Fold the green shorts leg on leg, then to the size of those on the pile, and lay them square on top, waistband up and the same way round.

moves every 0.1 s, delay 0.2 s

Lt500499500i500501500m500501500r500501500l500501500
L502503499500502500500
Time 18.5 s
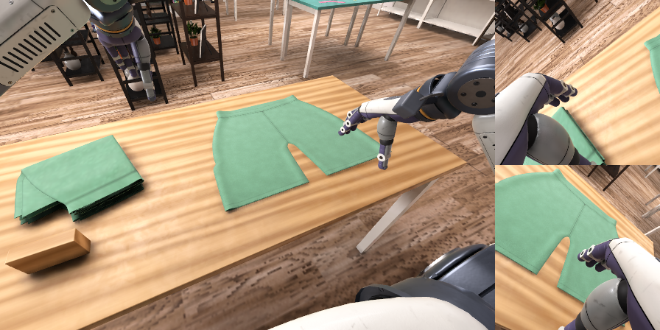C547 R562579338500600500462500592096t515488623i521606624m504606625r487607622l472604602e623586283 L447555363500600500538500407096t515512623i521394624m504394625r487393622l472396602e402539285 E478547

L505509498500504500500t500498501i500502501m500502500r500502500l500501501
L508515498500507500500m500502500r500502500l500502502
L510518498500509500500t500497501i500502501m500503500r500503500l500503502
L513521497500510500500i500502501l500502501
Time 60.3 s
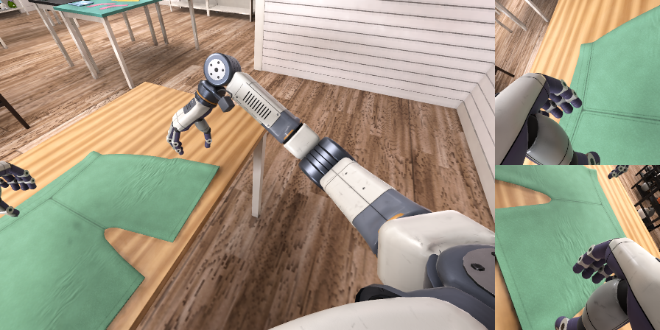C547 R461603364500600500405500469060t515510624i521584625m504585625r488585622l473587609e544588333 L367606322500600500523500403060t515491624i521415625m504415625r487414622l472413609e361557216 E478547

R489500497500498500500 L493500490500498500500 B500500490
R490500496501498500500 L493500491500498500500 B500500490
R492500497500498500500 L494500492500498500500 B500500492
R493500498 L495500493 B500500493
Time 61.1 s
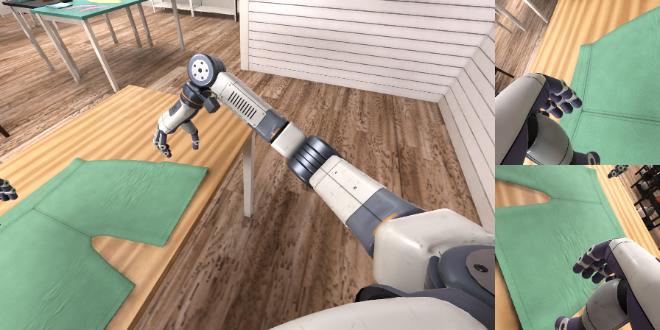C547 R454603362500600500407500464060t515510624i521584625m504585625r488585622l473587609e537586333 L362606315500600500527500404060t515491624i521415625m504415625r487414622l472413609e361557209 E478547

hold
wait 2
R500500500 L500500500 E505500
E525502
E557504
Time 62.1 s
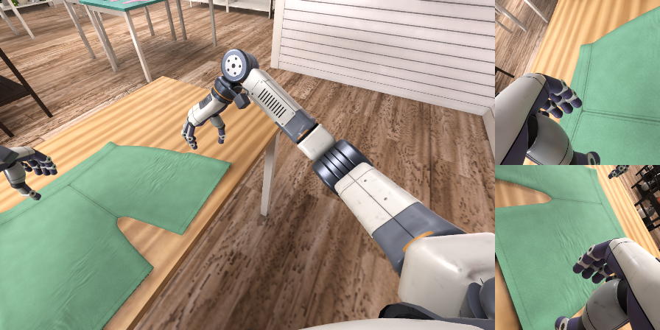C548 R479603368500600500402500482060t515510624i521584625m504585625r488585622l473587609e555586324 L380605340500600500509500400060t515491624i521415625m504415625r487414622l472413609e359556235 E489548

E590507
E554504
hold
hold
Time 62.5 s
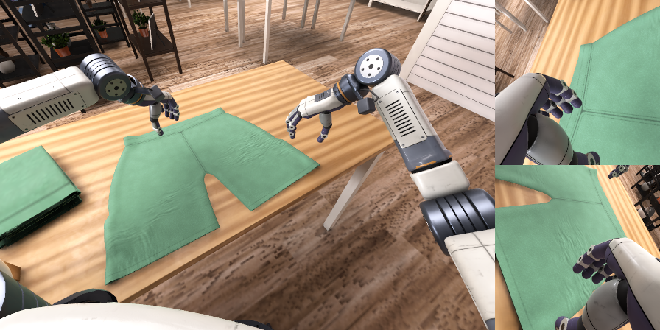C550 R547602362500600500405500531060t515510624i521584625m504585625r488585622l473587609e593585287 L447605384500600500461500408060t515491624i521415625m504415625r487414622l472413609e379556302 E517550

hold
hold
hold
hold
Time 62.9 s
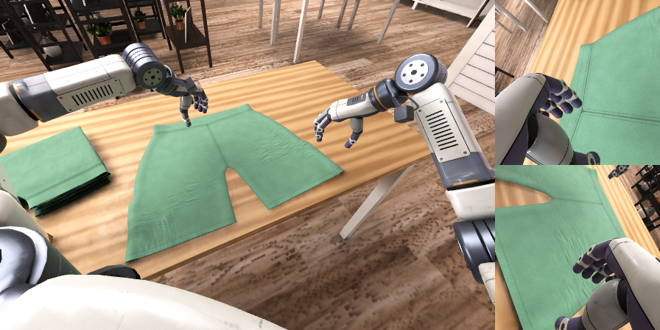C550 R559602357500600500408500539060t515510624i521584625m504585625r488585622l473587609e598585278 L460604388500600500453500412060t515491624i521415625m504415625r487414622l472413609e386555312 E522550

R500502501500498500500 L505500505500501500500
R500505501500496500500 L511500511500502500500
R500507502500494500500 L517501517500504500500
R500509503500493500500 L520502519500504500500
R499509504500492500500 L522502521500505500500
R499510504500491500500 L523503523500505500500
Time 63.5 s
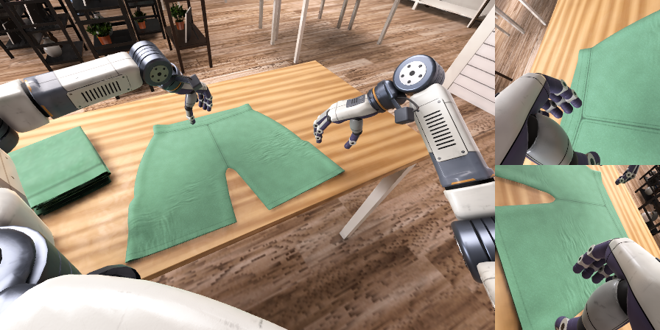C550 R559604358500600500406500535060t515510624i521584625m504585625r488585622l473587609e597585279 L464605391500600500450500413060t515491624i521415625m504415625r487414622l472413609e389556316 E522550

R500511504500491500500 L525504525500506500500
R500512504500490500500 L526506525501506500500
R500513504500489501500 L526507525501506500500
R499513504500489501500 L525508524500506500500
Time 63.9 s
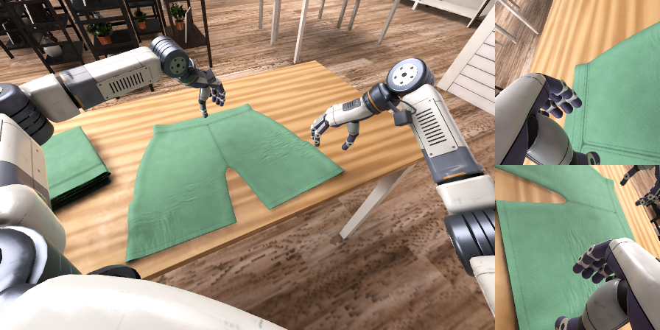C550 R559608359500600500403500523060t515510624i521584625m504585625r488585622l473587609e595584281 L474606401500600499444500417060t515491624i521415625m504415625r487414622l472413609e400558324 E522550

R499513504500490500500 L524509524500507500500e533504517
R500512504500489500500 L524510523500507500500e534503516
R500512504500489500500 L523510522501506500500e534503515
R500513504500490500500 L522511521501506500500
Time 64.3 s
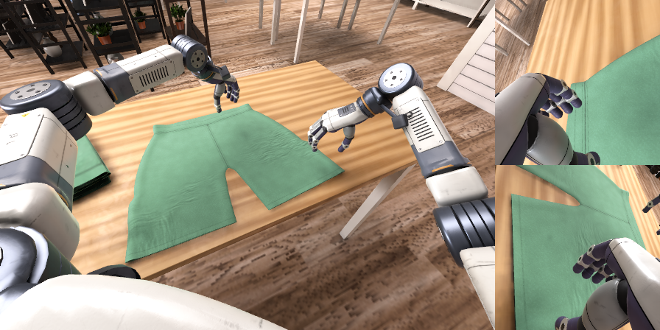C550 R558614361499600500400499506060t515510624i521584625m504585625r488585622l473587609e589581285 L485610412500600499436499423060t515491624i521415625m504415625r487414622l472413609e416561334 E522550

R499511504500491500500 L520512520501506500500
R500511503500491500500 L518514518501505500500
R499510503500491500500 L515517515501504500500
R500509503500492500500 L513518512501504499500
